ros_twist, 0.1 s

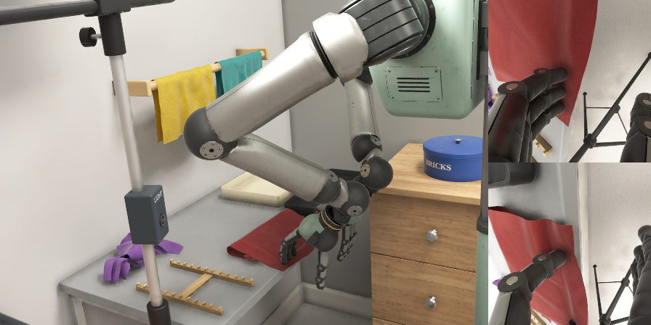R 351 -70 766, 65 2 -76, -76 0 -65, 75, tips 0 -13 144, 23 81 144, 0 80 144, -23 80 144. L 344 96 768, 65 1 -76, -76 -2 -65, 80, tips 0 86 140, 23 -11 147, 0 -12 147, -23 -12 147. Base. Camera -245 1092 1393, 55 -78 -31, -83 -55 -9

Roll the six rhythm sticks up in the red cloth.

right_twist: {linear: {x: 0.000, y: 0.000, z: 0.000}, angular: {x: 0.00, y: 0.00, z: 0.00}}
right_gripper: {position: 0.070}
right_thumb: {thumb_x: 0.000, thumb_y: 0.018, thumb_z: -0.017}
right_index: {index_x: 0.000, index_y: 0.000, index_z: 0.000}
right_middle: {middle_x: 0.000, middle_y: 0.000, middle_z: 0.000}
right_ring: {ring_x: 0.000, ring_y: 0.000, ring_z: 0.000}
left_twist: {linear: {x: 0.000, y: 0.000, z: 0.000}, angular: {x: 0.00, y: 0.00, z: 0.00}}
left_gripper: {position: 0.078}
left_thumb: {thumb_x: 0.000, thumb_y: 0.000, thumb_z: 0.000}
left_index: {index_x: 0.000, index_y: 0.000, index_z: 0.000}
left_middle: {middle_x: 0.000, middle_y: 0.000, middle_z: 0.000}
left_ring: {ring_x: 0.000, ring_y: 0.000, ring_z: 0.000}
cmd_vel: {linear: {x: 0.000, y: 0.000}, angular: {z: 0.00}}
